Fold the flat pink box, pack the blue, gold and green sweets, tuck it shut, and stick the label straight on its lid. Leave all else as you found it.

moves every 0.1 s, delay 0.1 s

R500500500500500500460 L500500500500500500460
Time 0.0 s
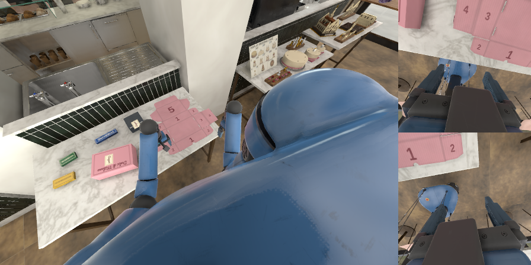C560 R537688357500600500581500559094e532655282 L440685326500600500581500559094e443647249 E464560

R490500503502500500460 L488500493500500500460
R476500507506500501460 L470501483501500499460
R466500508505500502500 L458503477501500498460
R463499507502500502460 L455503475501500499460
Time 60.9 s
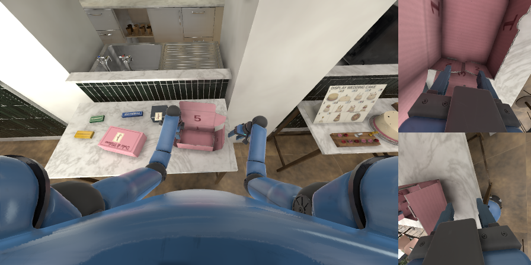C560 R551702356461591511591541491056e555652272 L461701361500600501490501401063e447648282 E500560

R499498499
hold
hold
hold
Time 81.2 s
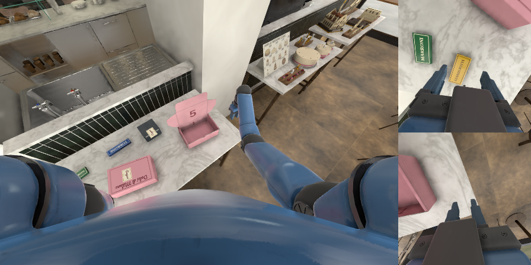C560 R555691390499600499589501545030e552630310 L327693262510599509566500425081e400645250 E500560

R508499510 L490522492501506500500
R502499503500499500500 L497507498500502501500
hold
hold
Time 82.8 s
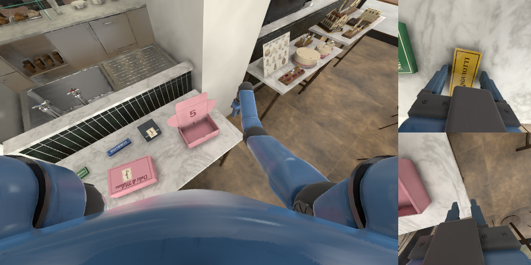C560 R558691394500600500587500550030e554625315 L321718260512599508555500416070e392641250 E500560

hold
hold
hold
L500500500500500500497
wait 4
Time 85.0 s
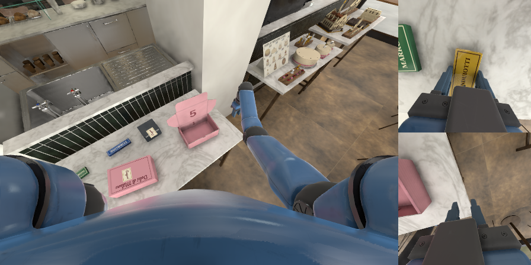C560 R558691394500600500587500550030e554625315 L322712260512599508555500416054e394642249 E500560

L511451506500500500497
L522462514
L535480522
L543494527501500501500
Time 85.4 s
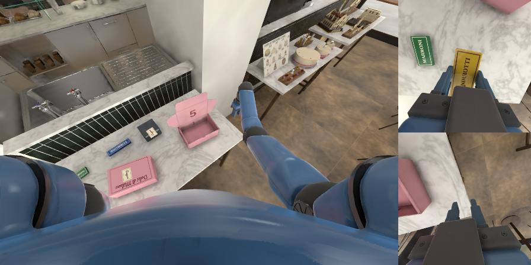C560 R558691394500600500587500550030e554625315 L326692263511599508555500416054e399645250 E500560

L544499530502500505500
L545501530502500505500
L545501528502500502500
L545501528502497500500
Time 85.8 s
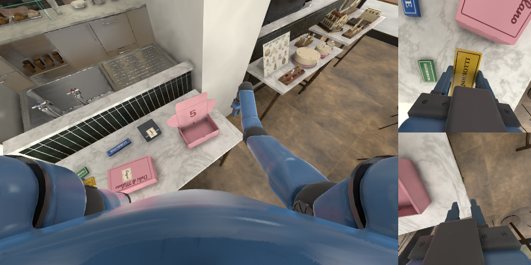C560 R558691394500600500587500550030e554625315 L346691276505599509555505416054e418652252 E500560

L545501529502492499500
L545501529501488498500
L546501529500487496500
L546501529499487495500
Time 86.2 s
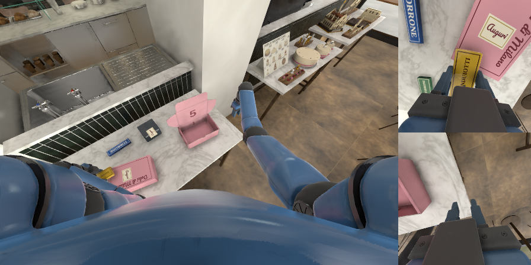C560 R558691394500600500587500550030e554625315 L366691289504599511563506423054e433655250 E500560

L546501529499487495500
L546501529499487496500
L545501528499487498500
L544501529500487499500
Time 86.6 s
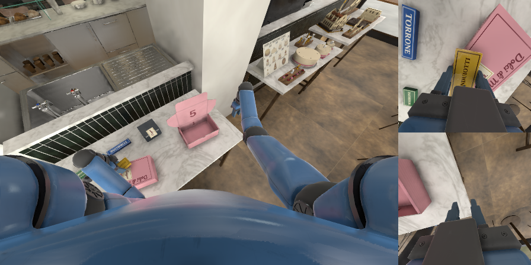C560 R558691394500600500587500550030e553625315 L386692302508599511578501437054e441655246 E500560

L545501529501487499500
L545500529501487499500
L545500530501487499500
L545501530500487500500
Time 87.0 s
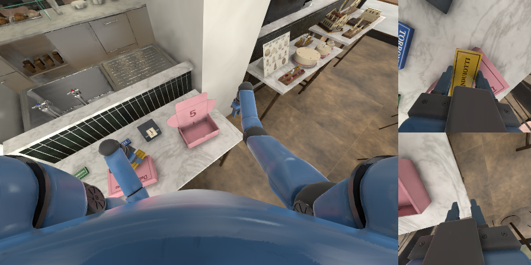C560 R558691394500600500587500550030e553625315 L406692314506599512589500454054e444655242 E500560

L544501529500486500500
L545501530501486499500
L545501530501487499500
L545501530500487499500
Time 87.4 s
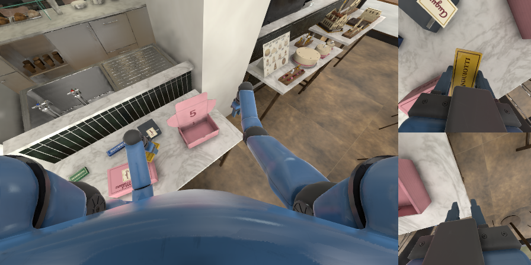C560 R558691394500600500587500550030e554625315 L426692327503599513596501473054e442655245 E500560

L545500530500487499500
L545500530501487499500
L545501530501487500500
L545501530500487500500
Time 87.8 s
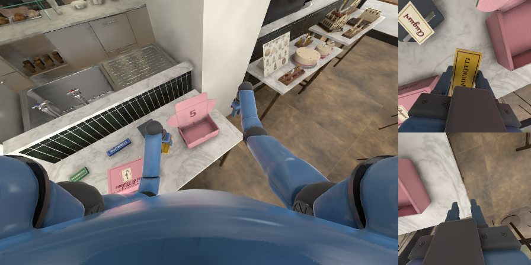C560 R558691394500600500587500550030e554625315 L445693340500599514600501493054e442655255 E500560

L545500530500487499500
L545500530500487499500
L545500529500487499500
L545499529501487499500
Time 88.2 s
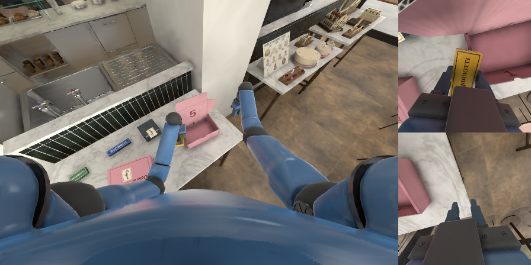C560 R558691394500600500587500550030e553625315 L465694354498599513599501513054e448652270 E500560

L545499529501487500500
L545500529500487500500
L545500529500487499500
L545499529501488499500
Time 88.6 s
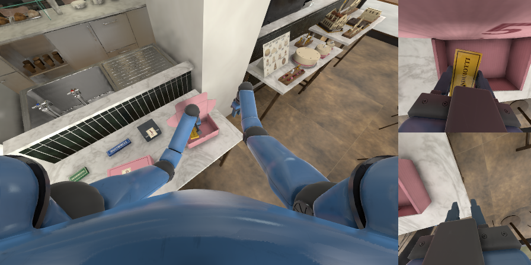C560 R558691394500600500587500550030e554625315 L485694367495599513594501533054e458645286 E500560

L544499529501488500500
L534499522500490500500
L516499510
hold
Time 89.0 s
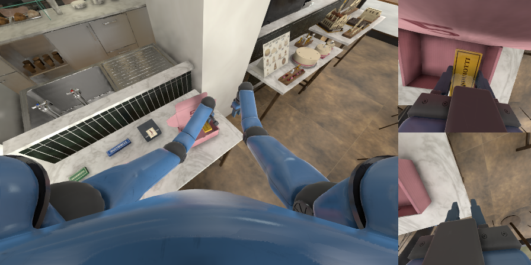C560 R558691394500600500587500550030e553625314 L503694378492599512587501549054e470631300 E500560

L499499499501500499500
hold
hold
L500511500
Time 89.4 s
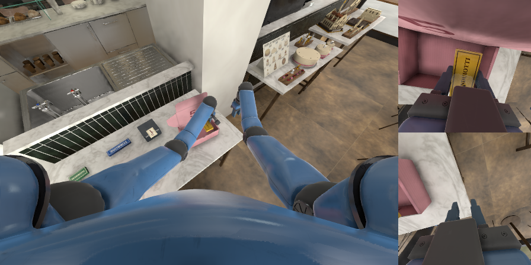C560 R558691394500600500587500550030e554625315 L504694379493599512587500550054e471631301 E500560

L500524500
L500529500
L500530500
L500531500
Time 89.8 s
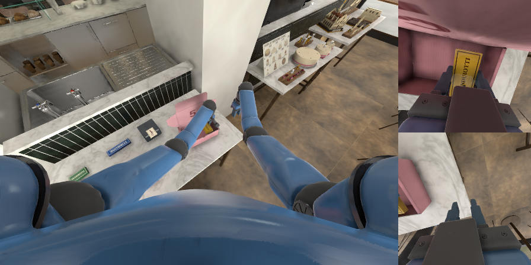C560 R558691394500600500587500550030e553625315 L504703379493599512587500550054e471629302 E500560

L500530501
L500523501
L500513499500500500514e512468521
L500505498e508478514
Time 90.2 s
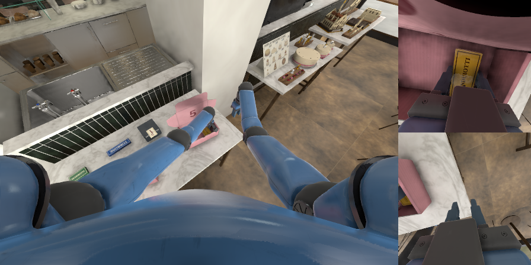C560 R558691394500600500587500550030e554625315 L504716379493599512587500550054e475620309 E500560

Le503493504
hold
R500499500
hold
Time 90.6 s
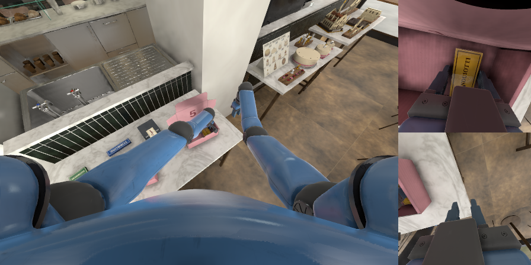C560 R558691394500600500587500550030e553625315 L504717379493599512587500550068e477615313 E500560

hold
hold
L500496500e494519488
L500491500e489530481
L499485500
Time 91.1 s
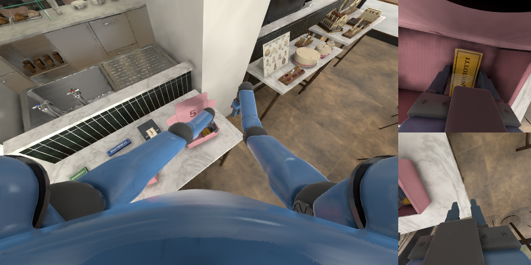C560 R558691394500600500587500550030e553625315 L504717379493599512587500550068e476618311 E500560

L500473500
L500465499
L497461497
L489457493
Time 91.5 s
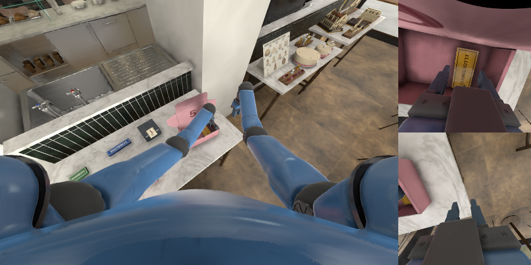C560 R558691394500600500587500550030e554625315 L504706379493599512587500550068e472629303 E500560

L477463487
L464480479
L455494474
L452500473
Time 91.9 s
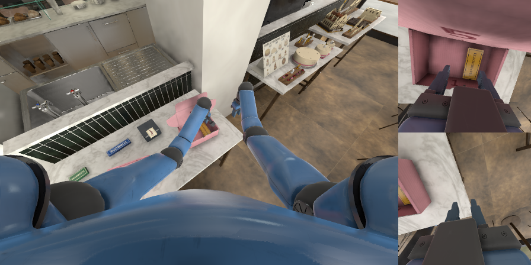C560 R558691394500600500587500550030e553625315 L494691373493599513587500550068e464639293 E500560

L452501473
L453502473
L453502473500497501513
L452502472499490501500
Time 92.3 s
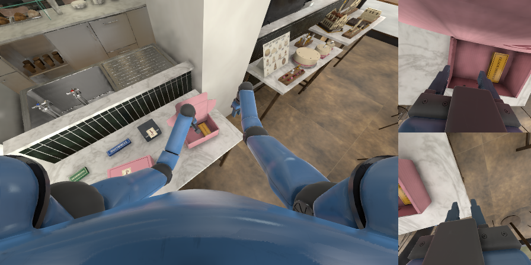C560 R558691394500600500587500550030e554625315 L474691361494599513587499550068e453648279 E500560

L453501473499485500500
L453501473500484500500
L452502474500484501500
L451501475500484501500
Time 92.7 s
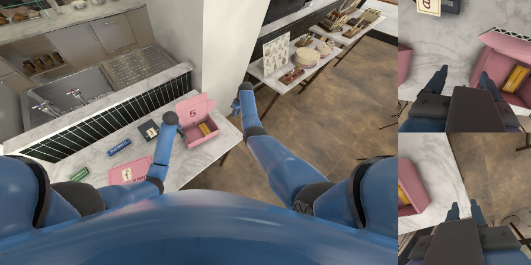C560 R558691394500600500587500550030e554625315 L453692349492599511576499565081e445653266 E500560

L450500478500484501500
L449501480499484501500
L449501481499484500500
L449500482500484500500
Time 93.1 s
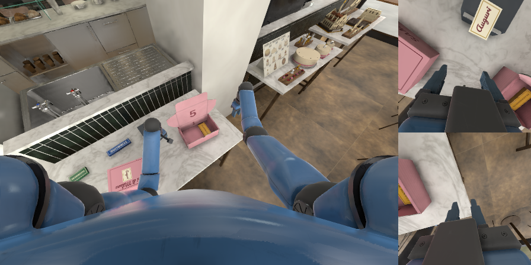C560 R558691394500600500587500550030e554625315 L431692338489599508558500582081e441655256 E500560

L449500482500484501500
L448500482500484501500
L448500482500484501500
L449500483499484501500
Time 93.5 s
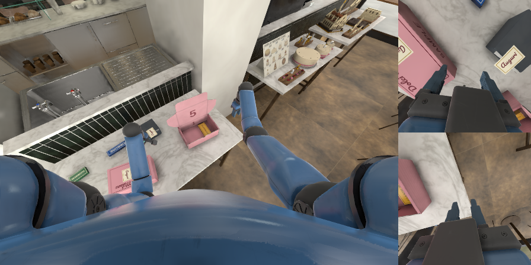C560 R558691394500600500587500550030e554625315 L408692330488599505536499593081e439655253 E500560

L448500483499484501500
L448500483500484501500
L448500482500484501500
L448499482500484501500
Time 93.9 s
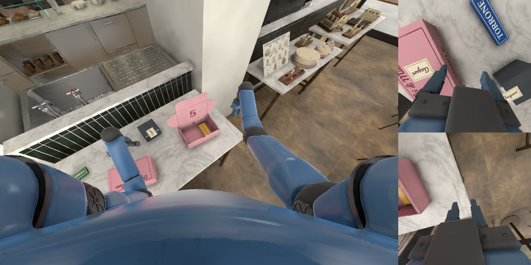C560 R558691394500600500587500550030e554625315 L386692321487599502512500599081e436655255 E500560

L448499482500484500500
L448500483500484500500
L448500483500484501500
L448499483499484501500
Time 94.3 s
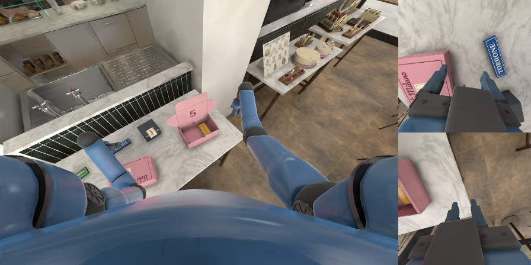C560 R558691394500600500587500550030e554625315 L363692313487599499487500599081e427653260 E500560

L448499482499484501500
L448499482500484501500
L449499482500484501500
L449499482500484500500
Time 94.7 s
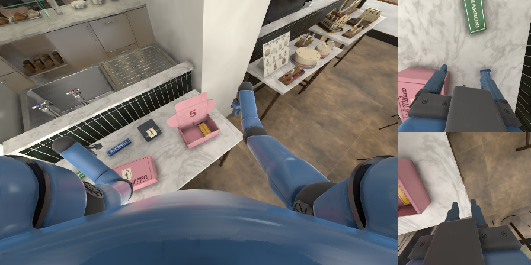C560 R558691394500600500587500550030e554625315 L340692304487599495463500593081e413649264 E500560

L449500482500484500500
L450501483500485501500
L455509485500485501500
L465524488500484501500
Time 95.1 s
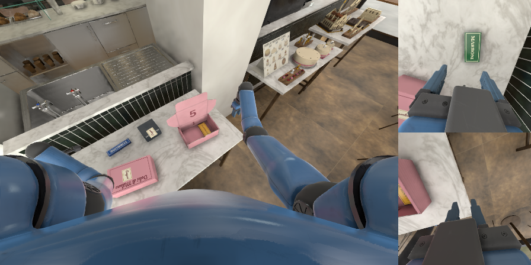C560 R558691394500600500587500550030e554625315 L318692296489599492441500581081e396640267 E500560

L477528492500487501500
L490515497
hold
hold
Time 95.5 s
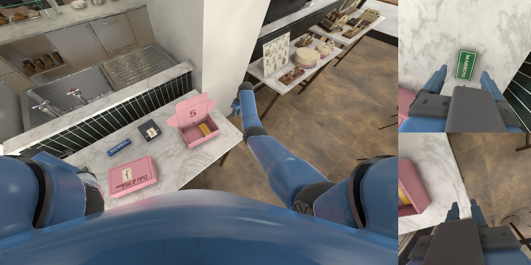C560 R559691394500600500587500550030e554625315 L307702292491599490428500569081e386633268 E500560

L501500500500500500500
hold
hold
L500512500
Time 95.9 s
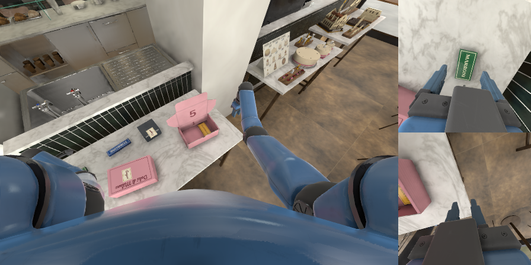C560 R558691394500600500587500550030e553625315 L307701292490599490428500569081e386633269 E500560

L500524500
L500529500
L501529500500500500475
L500523500
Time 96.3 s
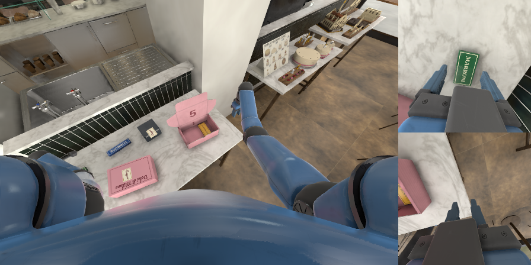C560 R558691394500600500587500550030e554625315 L307710292491599490428501569081e384631269 E500560

L500515500
L500507500
hold
hold
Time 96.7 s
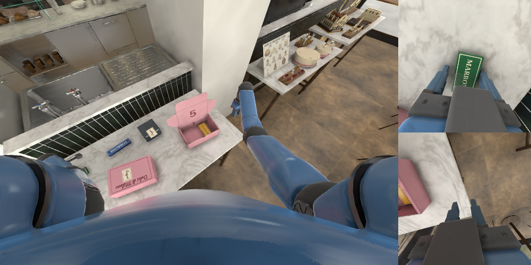C560 R558691394500600500587500550030e554625315 L307718292491599490428500569066e380626271 E500560

hold
hold
hold
L500500500500500500497
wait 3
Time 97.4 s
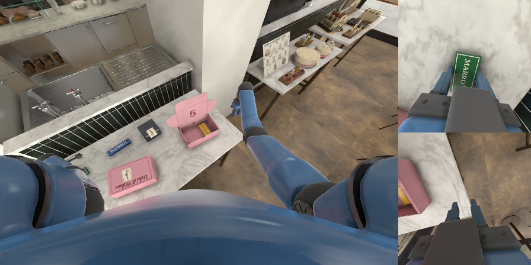C560 R558691394500600500587500550030e554625315 L307718292491599490428500569056e380626271 E500560

L501500500500500500497
hold
L500496500500500500497
L500489500500500500497
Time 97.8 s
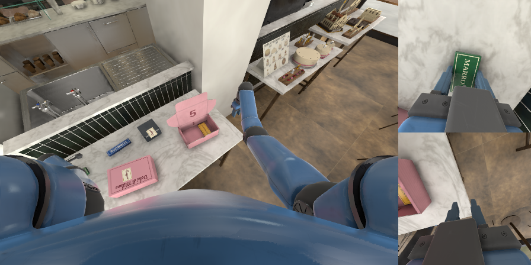C560 R558691394500600500587500550030e554625315 L307718292490599490428500569054e380627271 E500560

L499475500500500500497
L500459499
L504451501500500500497
L511451503
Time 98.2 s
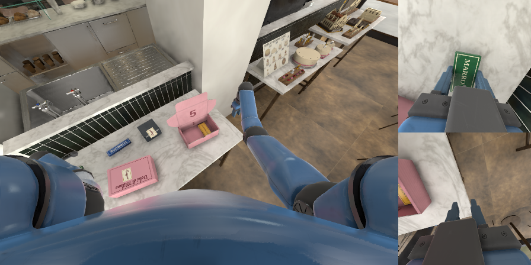C560 R558691394500600500587500550030e554625315 L307707292490599490428500569054e385632269 E500560

L523462507500500500500
L537480513
L546493516
L549499517
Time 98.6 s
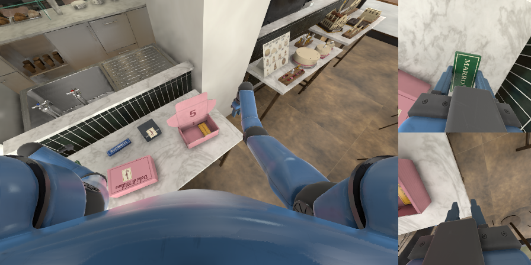C560 R558691394500600500587500550030e554625315 L317691296490599490428500569054e395639268 E500560

L550501518500502500500
L550501517500505500500
L550501517500510499500
L549501518500515499500
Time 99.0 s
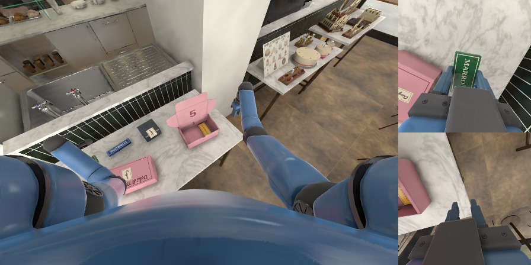C560 R558691394500600500587500550030e554625315 L339691304489599490431499572054e411648266 E500560

L549501518500517499500
L549501517500517499500
L549501517500518500500
L549501518500518500500
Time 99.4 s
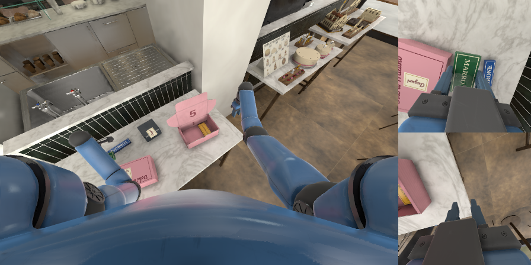C560 R558691394500600500587500550030e554625315 L361691312488599493450500587054e424652262 E500560

L549501518500518499500
L549501518500518499500
L549501518500517499500
L549500518500518499500
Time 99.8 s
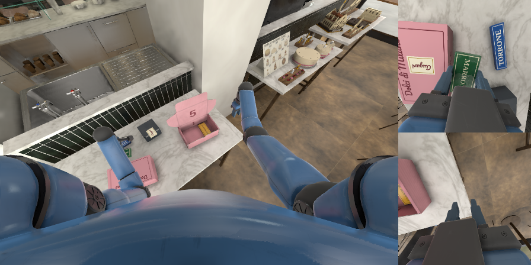C560 R558691394500600500587500550030e553625315 L382691320486599496476500597054e434654258 E500560

L549500518500518500500
L549501518500517500500
L550501518501518499500
L550501518501518499500
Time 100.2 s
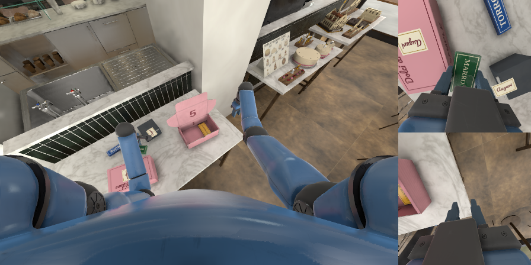C560 R558691394500600500587500550030e554625315 L404691328485599500503501600054e438655255 E500560

L549501518500518499500
L549500519500518499500
L550500519500517499500
L550501520500517500500
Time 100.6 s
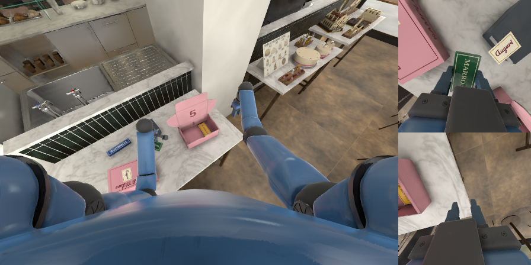C560 R558691394500600500587500550030e554625315 L426692336486599504530500595054e441655257 E500560

L549501522500518500500
L548502524500518499500
L547502526500518499500
L546502527500518499500
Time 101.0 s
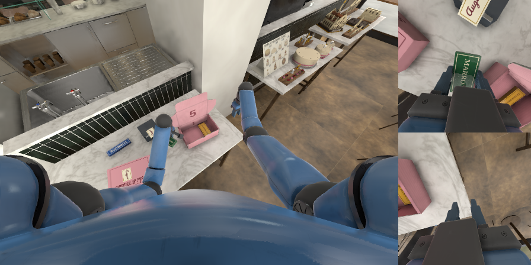C560 R558691394500600500587500550030e553625315 L448692345488599507555501584054e444654264 E500560

L545502527500518499500
L545501527500518499500
L546501527501517499500
L546502527501517500500
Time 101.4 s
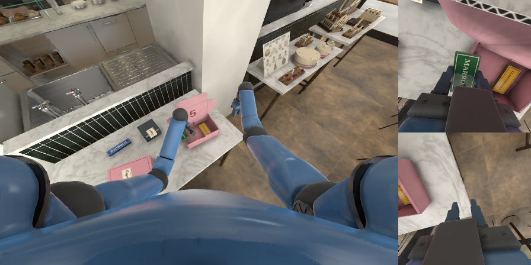C560 R558691394500600500587500550030e554625315 L468693357490599510576501565054e451650276 E500560

L535501520500514500500
L516499509
L503499502
L499499500501500499500
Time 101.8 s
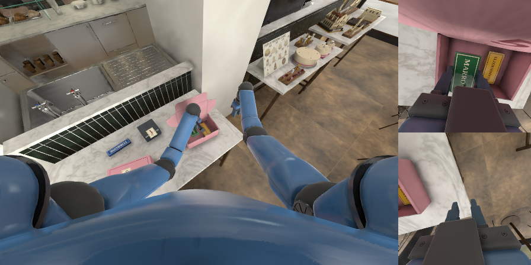C560 R558691394500600500587500550030e553625314 L482694366492599512587501550054e457645285 E500560

hold
hold
L500500500
L500502500
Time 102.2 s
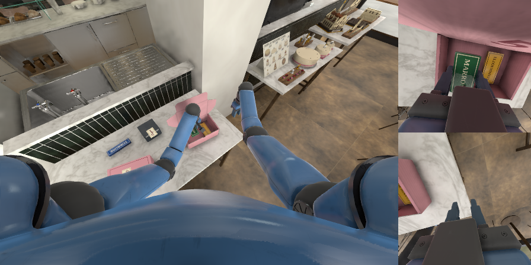C560 R558691394500600500587500550030e554625315 L483694366493599512587500550054e457645285 E500560

L500512500
L499523499
L499529499
L500531500
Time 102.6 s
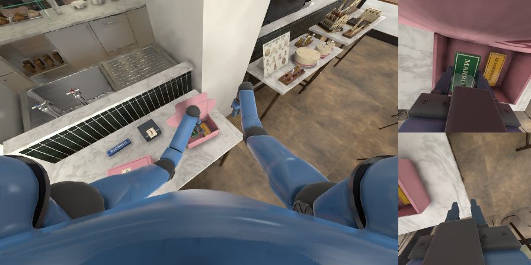C560 R558691394500600500587500550030e553625315 L482700366493599512587500550054e457645284 E500560

L500531500
L500530500
L500522500
L500513499500500500514
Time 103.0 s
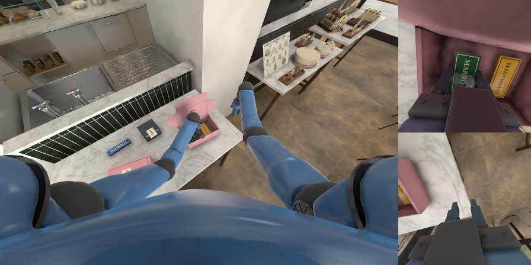C560 R558691394500600500587500550030e554625315 L482714366493599512587500550054e457645285 E500560

L500505499
hold
hold
L500500500
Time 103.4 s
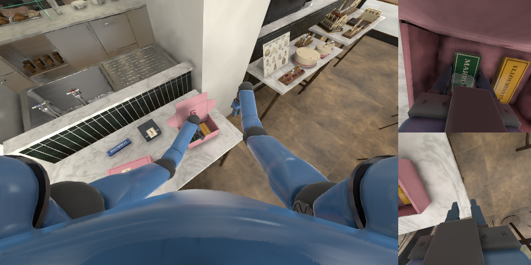C560 R558691394500600500587500550030e554625315 L482717366493599512587500550067e458645286 E500560

hold
hold
hold
L500477500
L500455500
